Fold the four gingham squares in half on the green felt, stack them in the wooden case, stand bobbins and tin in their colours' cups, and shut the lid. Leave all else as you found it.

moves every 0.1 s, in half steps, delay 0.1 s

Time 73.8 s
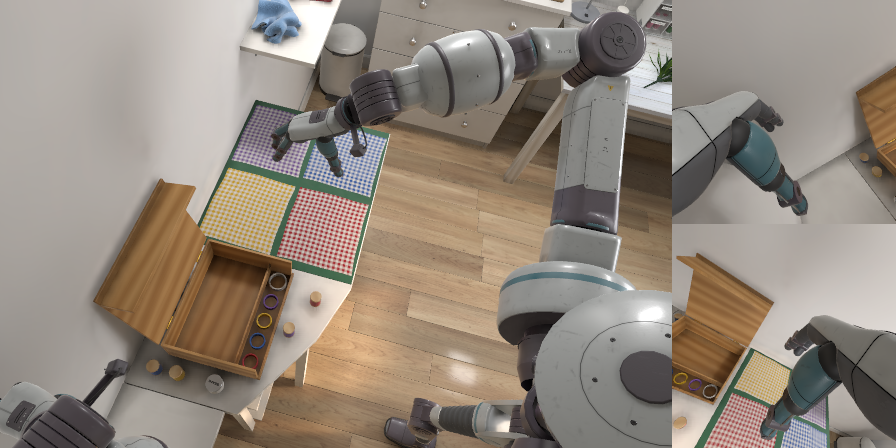C560 R502712412500600500404500529119t521486652i530630654m506630655e638643432 L407709276501600500596499471119t521513652i530370654m506370654e482744222

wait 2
B500497500
B500494500
B500491500
B500489500
B500487500
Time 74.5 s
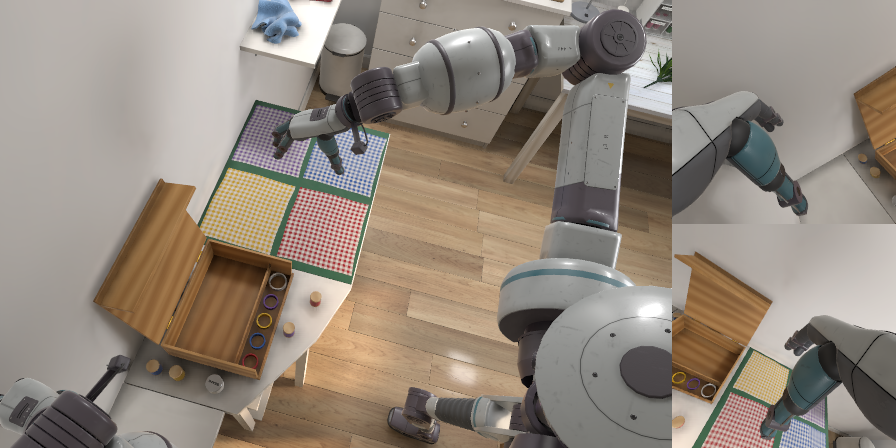C560 R503712415500600501404500529119t521486652i530630654m506630655e639642435 L408709279501600500596499471119t521513652i530370654m506370654e483744225

B499484500
B499481500
B500478500
B500476500
B500474500
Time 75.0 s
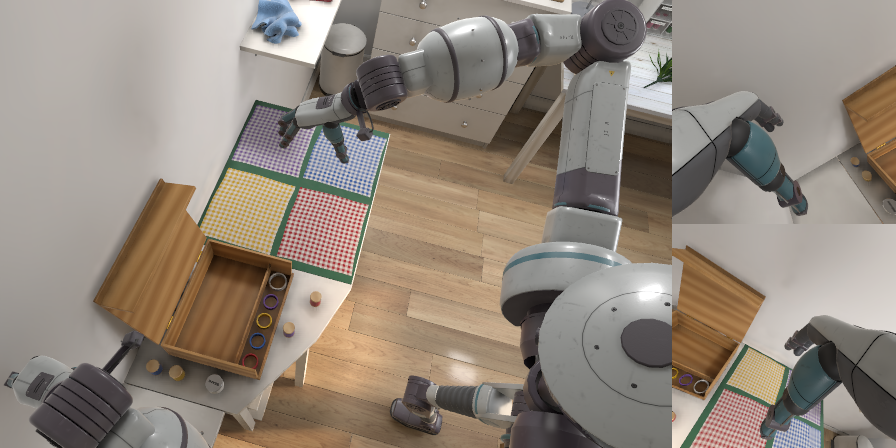C560 R506712424500600501404500529119t521486652i530630654m506630655e642642444 L411709288501600500596499471119t521513652i530370654m506370654e486744234

B499472500
B499469500
B499467500
B500466500
B500465500
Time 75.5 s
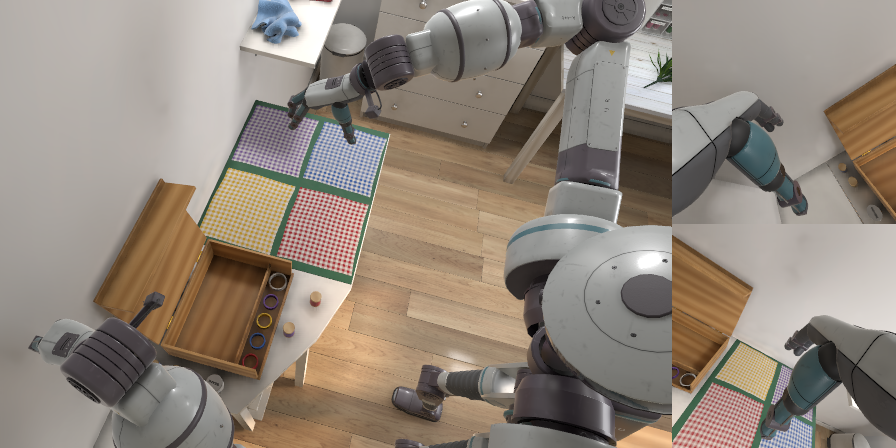C560 R511712439500600501404500529119t521486652i530630654m506630655e647642459 L416709303501600500596499471119t521513652i530370654m506370654e491744249

B499463500
B499461500
B499460500
B499459500
B499458500
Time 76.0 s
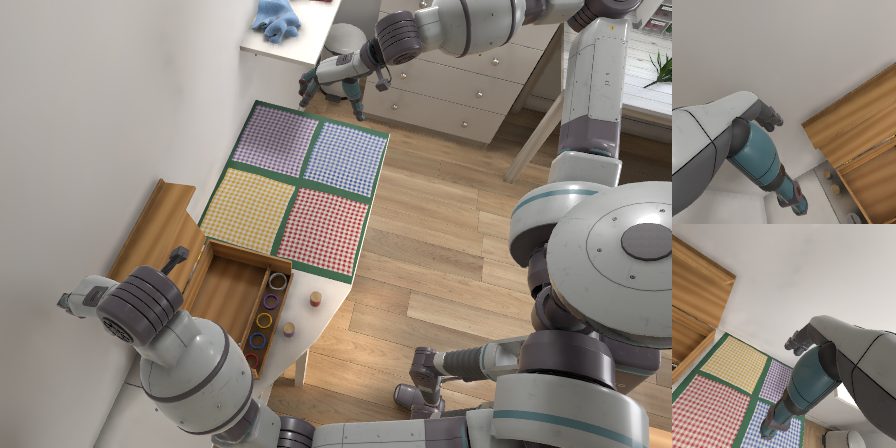C560 R517712458500600501404500529119t521486652i530630654m506630655e653642478 L422709322501600500596499471119t521513652i530370654m506370654e497744268

B499458500
B499458500
B499457500
B500457500
B500457500
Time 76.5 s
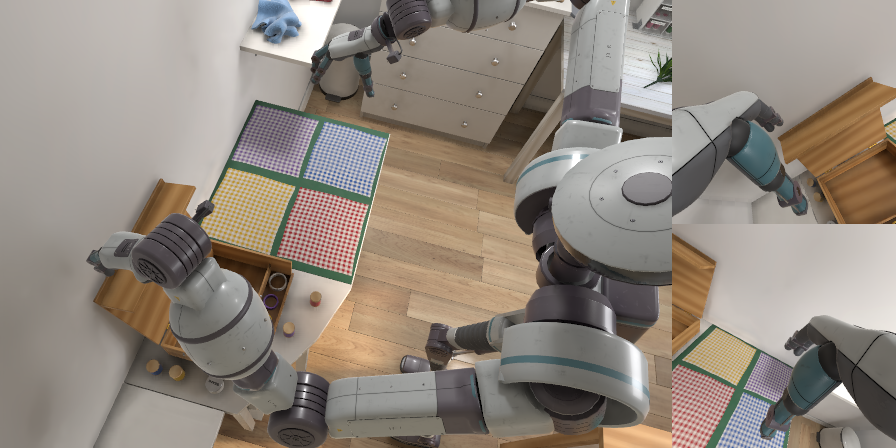C560 R524712479500600501404500529119t521486652i530630654m506630655e660643499 L429709342501600500596499471119t521513652i530370654m506370654e504744288

B499457500
B499458500
B499459500
B499460500
B499460500
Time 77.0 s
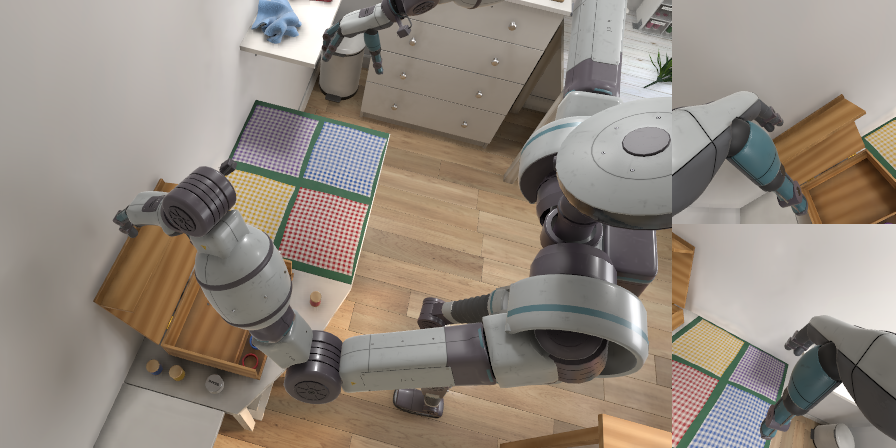C560 R531712499500600500404500529119t521486652i530630654m506630655e667643519 L436709363501600500596499471119t521513652i530370654m506370654e511744309

B499461500
B500463500
B500465500
B499466500
B499468500
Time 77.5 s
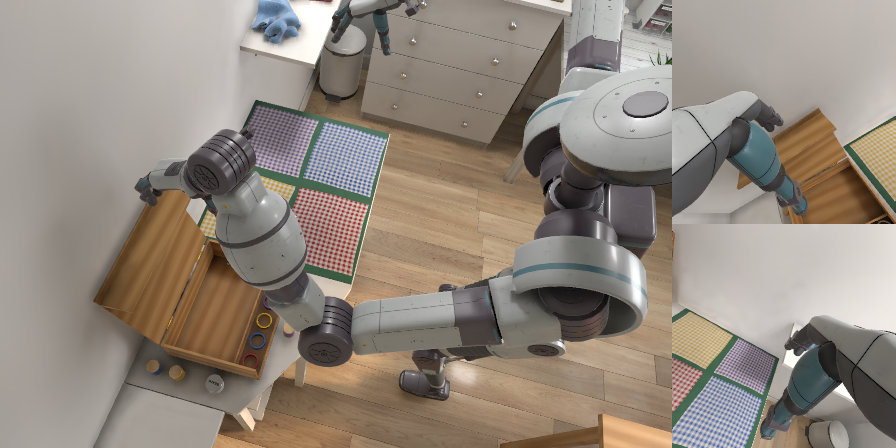C560 R537712517500600500404500529119t521486652i530630654m506630655e673643537 L441709381501600500596499471119t521513652i530370654m506370654e516744326

B499470500
B500472500
B500474500
B500477500
B499479500
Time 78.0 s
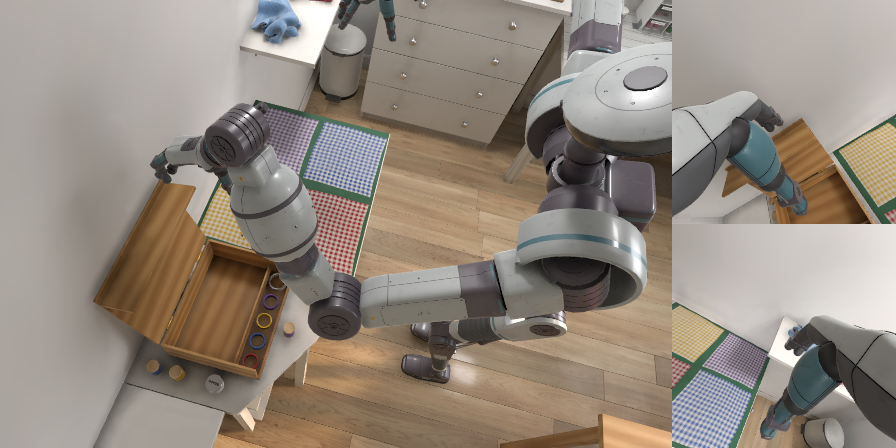C560 R541712530500600500404500529119t521486652i530630654m506630655e677643550 L446709394501600500596499471119t521513652i530370654m506370654e521744340

B499482500
B500484500
B500487500
B500490500
B500493500
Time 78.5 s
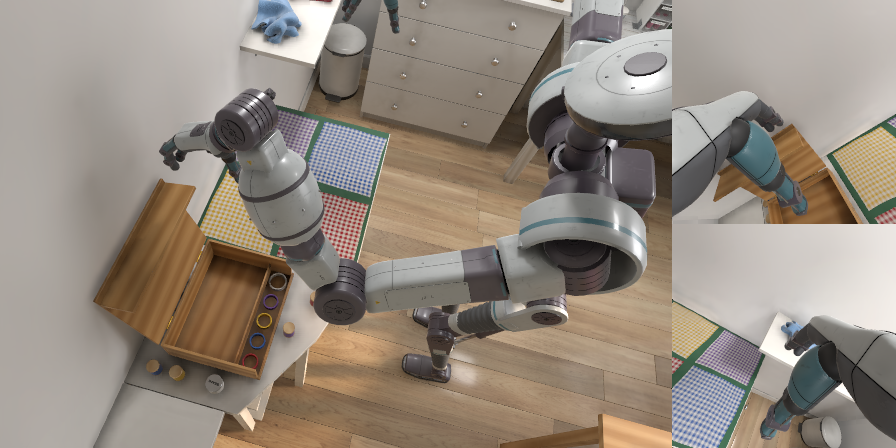C560 R543712537500600500404500529119t521486652i530630654m506630655e679643557 L448709401501600500596499471119t521513652i530370654m506370654e523744347

B500495500
hold
hold
hold
hold
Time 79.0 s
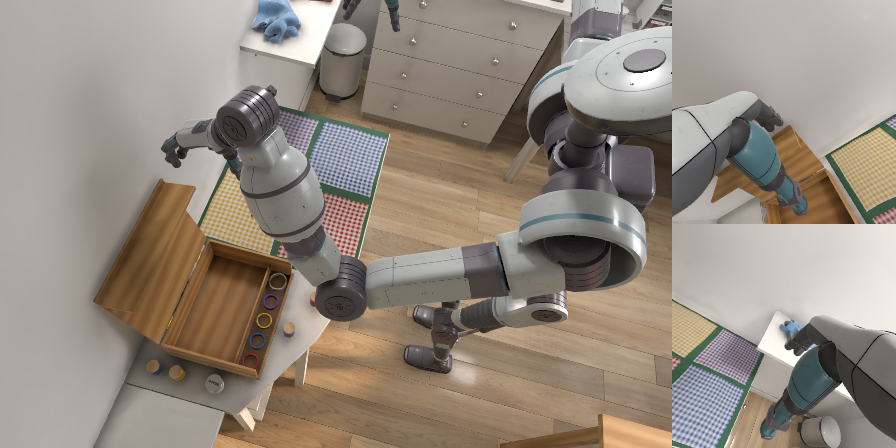C560 R544712538500600500404500529119t521486652i530630654m506630655e680643558 L449709402501600500596499471119t521513652i530370654m506370654e524744348

hold
hold
hold
hold
hold
hold
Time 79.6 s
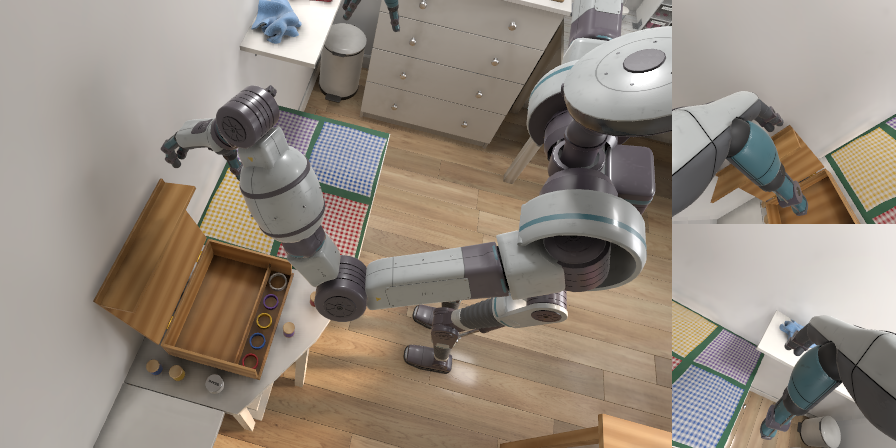C560 R544712538500600501404500529119t521486652i530630654m506630655e680643558 L449709402501600500596499471119t521513652i530370654m506370654e524744348

R501502501
R504504504
R506510508501500499500
R510514513504500499500e506514506
R514520517506502497500e509522508
R519526521506502497500e514530511
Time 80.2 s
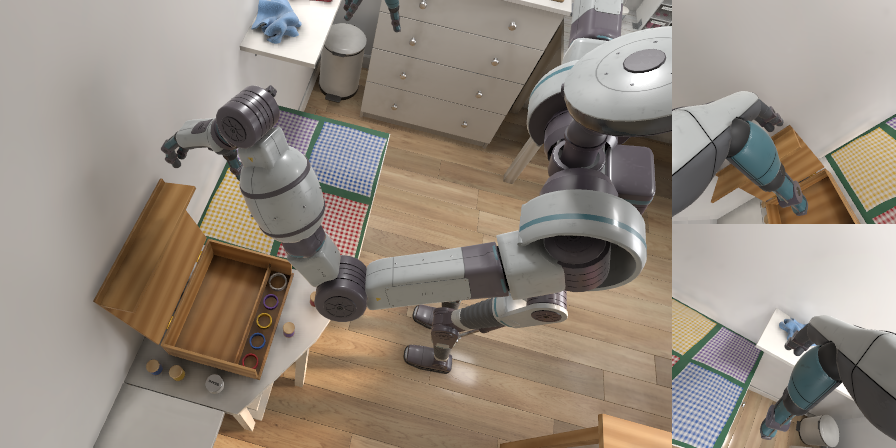C560 R545714540501600502404500529119t521486652i530630654m506630655e681646560 L448709402501600500596499471119t521513652i530370654m506370654e524744348

R523532525507502496500e514532511
R525536526510500496500e516538512
R527540526511500494500e514542514
R530546526511502494500e516550515
R530548529511502494500e519554515
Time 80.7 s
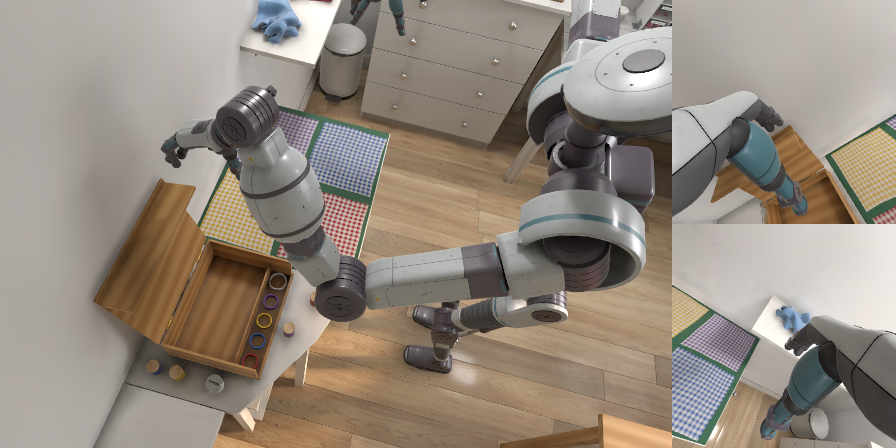C560 R552723547505599510405502530119t521486652i530630654m506630655e686656563 L449709402501600500596499471119t521513652i530370654m506370654e524743348

R532554528513502493500e516560515
R532556525513500493500e517564514
R532558522514500494500e516570512
R529560519515500493500e510574513
R527560515517502494500e509578511
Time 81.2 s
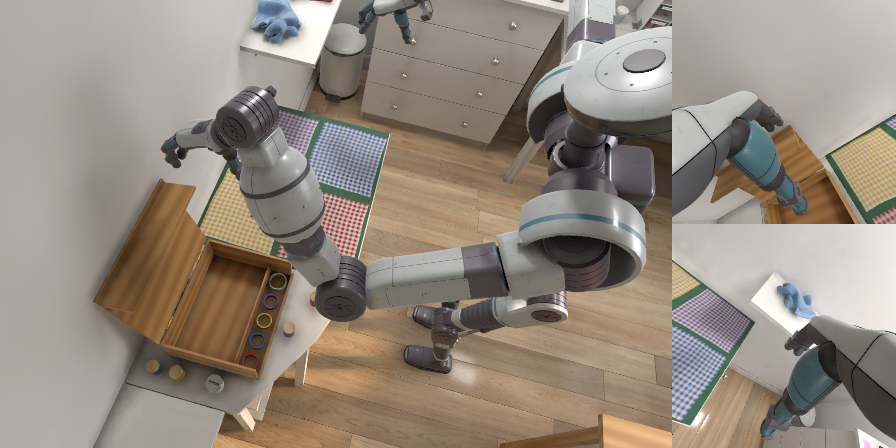C560 R560737554510597520405503532119t521486652i530630654m506630655e690674567 L448709402501600500596499471119t521513652i530370654m506370654e524743348

R526562511517502494500e507584510
R521558504517500497500e502588507
R518558498517500497500e499592504
R515558490517500497500e494598500
R508554483517500497500e489600500
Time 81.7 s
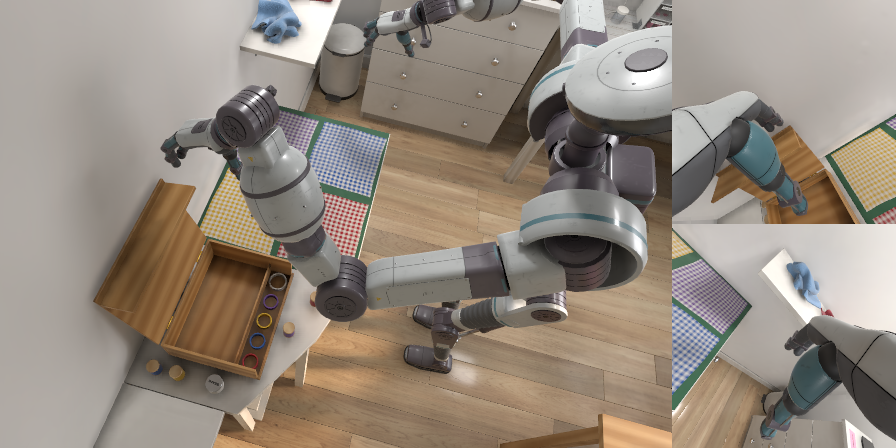C560 R565752555514593533406502533119t521486652i530630654m506630655e691698568 L449709402501600500596499471119t521513652i530370654m506370654e524744348

R501546476516500501500e486604495
R495548470511500503500e480610489
R491556463504502501500e474612486
R479556458497502503500e469608484
R472560451492502503500
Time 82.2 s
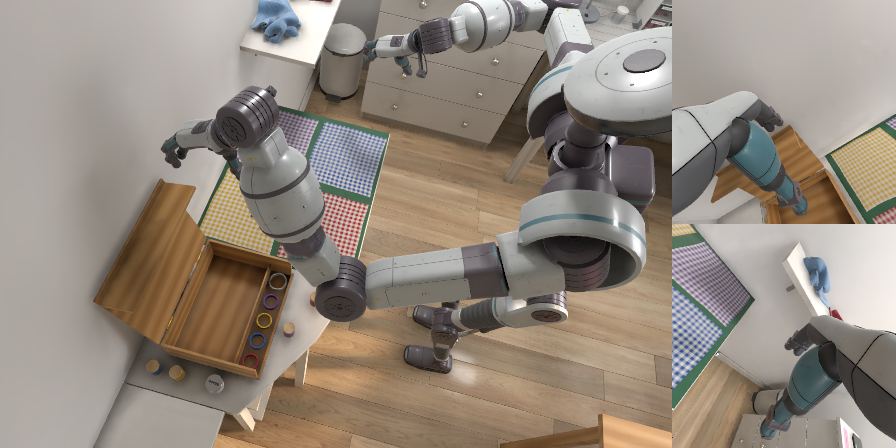C560 R564765548513590541406498534119t521486652i530630654m506630655e686724566 L449709402501600500596499471119t521513652i530370654m506370654e524744348

R468564444487502504500
R465562438485502505500
R463560434483500503500
R460556429485500505500
R459552424485500505500
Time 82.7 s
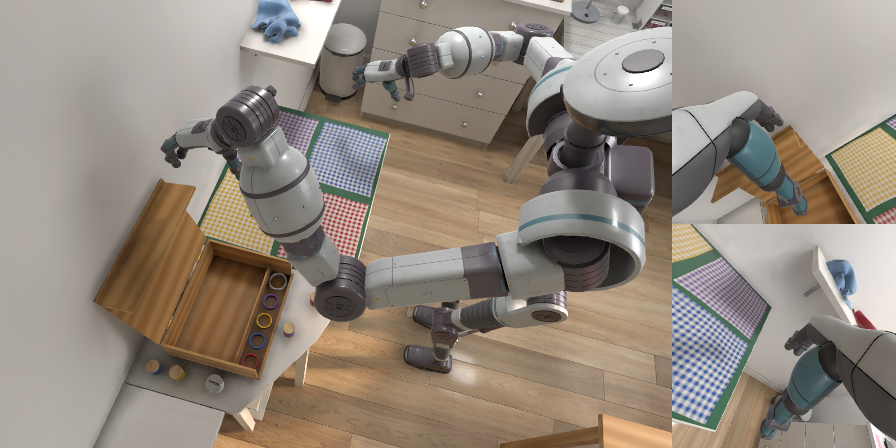C560 R555781532510595530406499535119t521486652i530630654m506630655e675749558 L449709402501600500596499471119t521513652i530370654m506370654e523744348

R459548419486498503500
R459542419486498503500
R459536416487496504500
R460532414487496504500
R462528413487496504500
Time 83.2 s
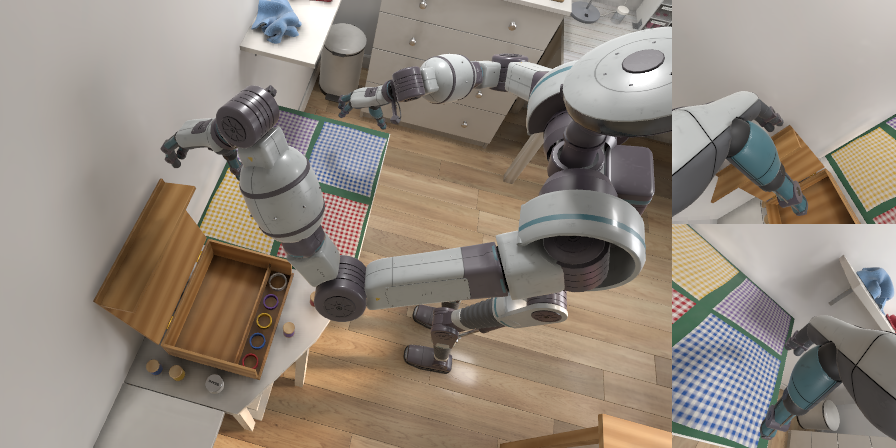C560 R545792511507598518406501533119t521486652i530630654m506630655e662767547 L448709402501600500596499471119t521513652i530370654m506370654e523744348

R463522414487496504500
R463516417489496503500
R466514417490496502500
R467510421492496503500
R472508426492496503500
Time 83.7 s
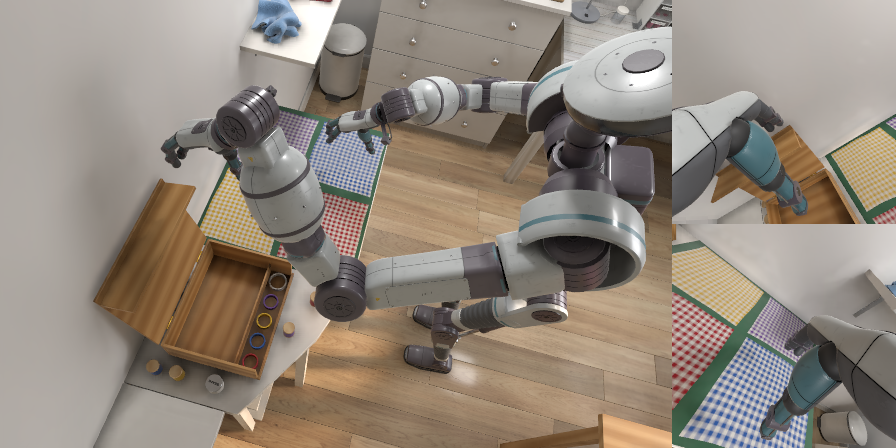C560 R535797489504600509405502530119t521486652i530630654m506630655e649780535 L449709402501600500596499471119t521513652i530370654m506370654e523744348

R476504430493496504500
R476500435493496504500
R479500438494496503500
R482500447494496503500
R485500452494496503500
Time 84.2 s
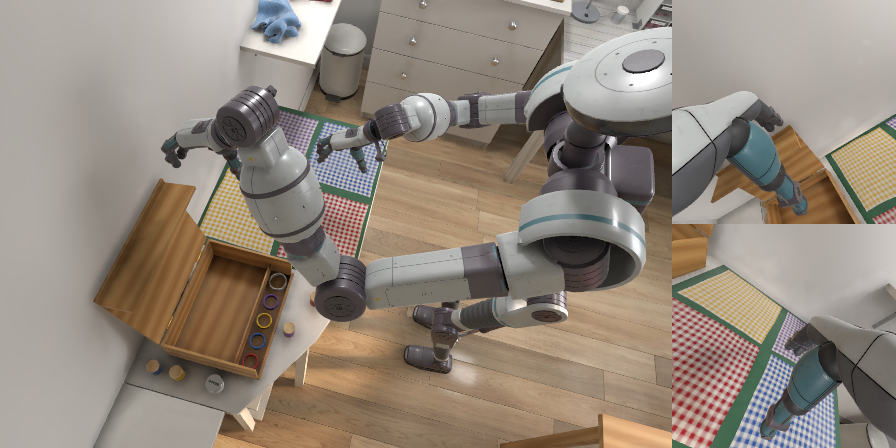C560 R529797471502600503404501526119t521486652i530630654m506630655e641787525 L449709402501600500596499471119t521513652i530370654m506370654e523744348

R488498461
R489496468496498501500
R491496475
R494498480
R497500489
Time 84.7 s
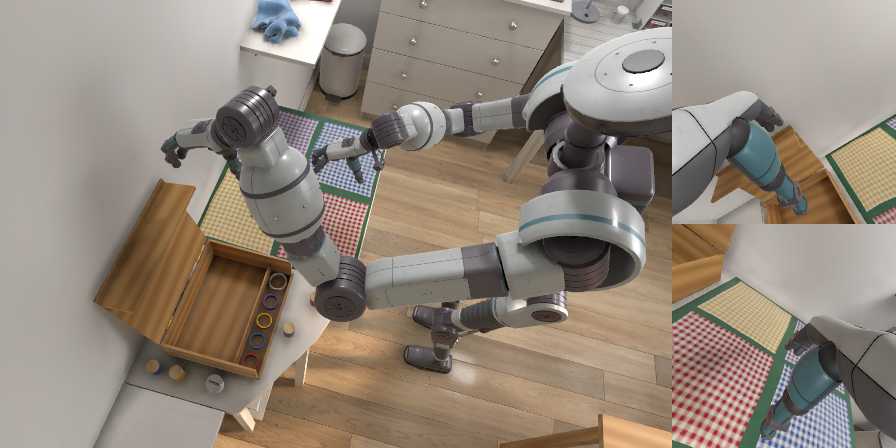C560 R526797462500600500403500525119t521486652i530630654m506630655e636789520 L449709402501600500596499471119t521513652i530370654m506370654e523744348

hold
hold
hold
R500502500t500503501i500497501m500497500 L507504501t500497501i500503501m500503500
Rt500506501i500493501m500493500 L517508502t500494501i500507501m500507500
R501506499t500510501i500490501m500490500 L530514504t500490501i500510501m500510500
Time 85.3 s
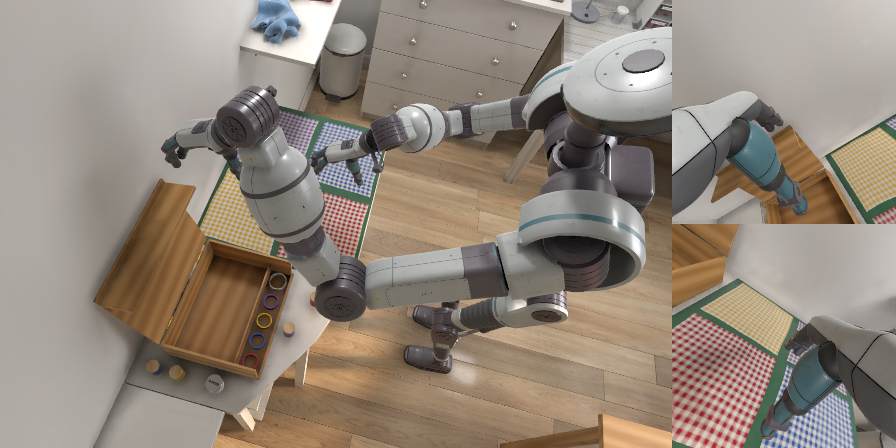C560 R526797461500600500403500525119t521488652i530628654m506629654e636789520 L449710402501600500596499471119t521512652i530372654m506371654e524745348

R500508497t500511501i500490500m500489500 L543516505500498500500t500489501i500510500m500511500e511516471
R500510497t500511500i500490500m500489500 L557526507t500489500i500510500m500511500e512514442
R499510496t500511500i500490500m500489500 L567532509500498500500t500489500i500510500m500511500e513512426
R500514494t500510500i500490500m500489500 L572542508501498499500t500490500i500510500m500511500e516518432
R499514496t500510500i500489500m500489500 L574546510501498499500t500490500i500511500m500511500e517520439
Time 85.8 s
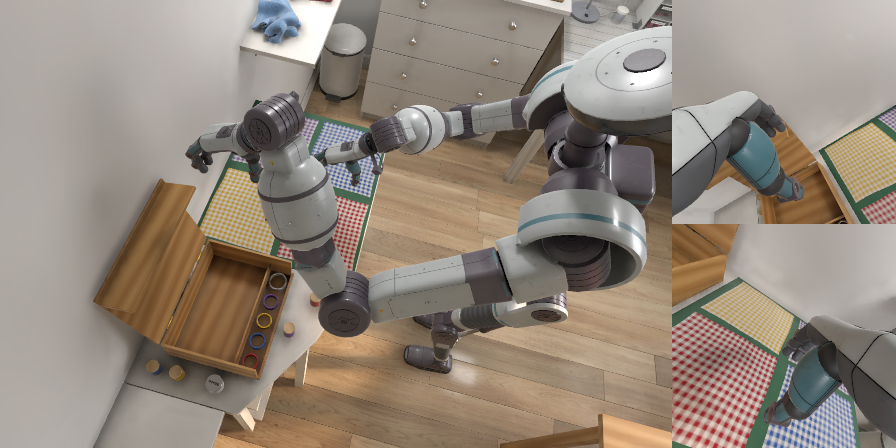C560 R526799461500600500403500525086t522505653i530611655m506612654e637790519 L462716404500600499596500472086t522495653i530389655m506388654e527749335

R497514497t500511500i500489500m500489500 L572546511501498499500t500489500i500511500m500511500e520520447
R497514497t500510500i500489500m500489500 L570550511501496499500t500490500i500511500m500511500e520520453
R499512496t500509500i500489500m500489500 L564550509t500491500i500511500m500511500e519512446
R500514494500498500500t500509500i500495500m500495500 L558554506t500491500i500505500m500505500e517500436
R499514496t500508500i500495500m500495500 L551554505500498497500t500492500i500505500m500505500e513488429
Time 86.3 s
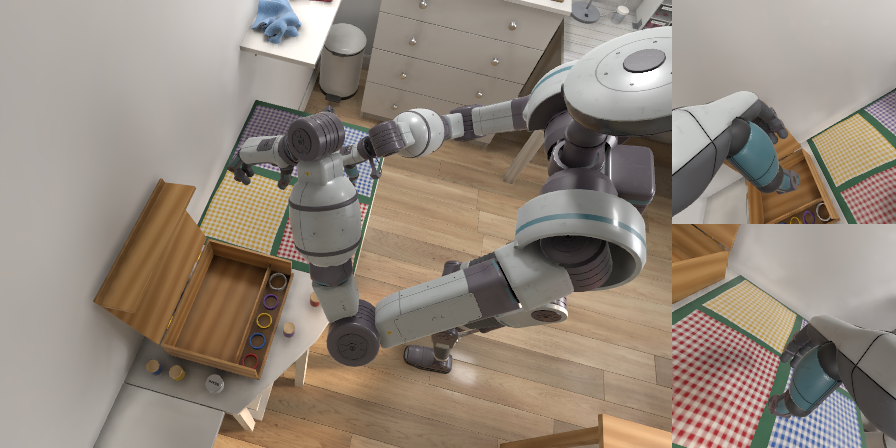C560 R526803460500600500403500525055t522519654i530594655m506595655e638791518 L480728407499600500597501475054t522481654i530406655m506405654e532753321

R499514496t500502500i500497500m500496500 L545556505t500498500i500503500m500504500e514480428
R500518494t500503500 L543562505t500502500i500502500m499500500e514478428
R499514496t500503499i500496499 L540560505t500497499i500504499m500502499e514474430
R499516496t500501500i500499500 L538566503t500499500i500501500m500501500e516484440
R499512496t500501500 L538568503t500498500i500502500m500501500e520506459
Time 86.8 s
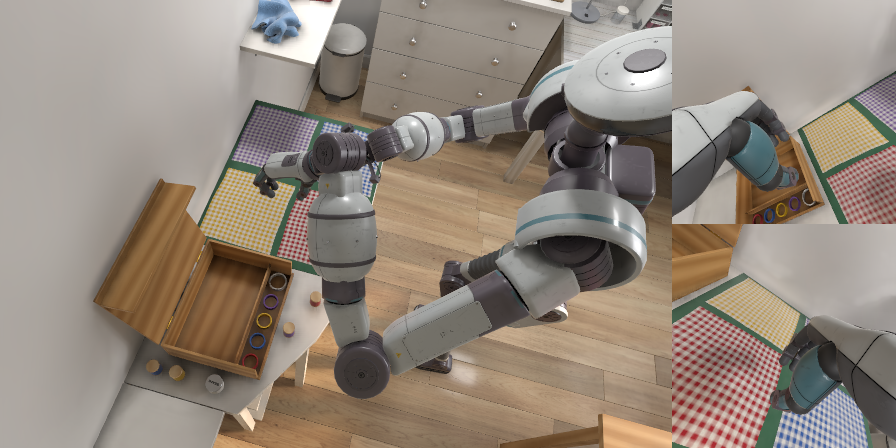C560 R526807459500600500403500524043t522526653i530589654m506590654e639792517 L491743408500600499597500476045t522476653i530411654m506409654e536747304

R499512496 L538570503t500495499i500503499m500502500e528526474
R497514497 L538572503t500499500i500499500m500501500e531534480
R497514497 L535572504
R500516497 L535578504500500500500m500499500
R500514497 L533578504
